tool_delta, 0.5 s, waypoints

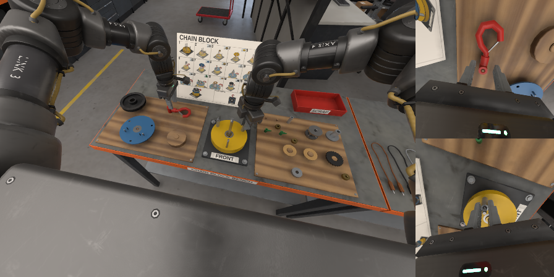R 158 507 374, 0 100 1, 30 1 -95, 16. L -171 522 516, 0 100 0, -26 0 -97, 40. Base. Camera 589, 0 86 52, 100 0 0

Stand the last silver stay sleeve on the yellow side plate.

R508500480499500500511 L500500500 B500500500
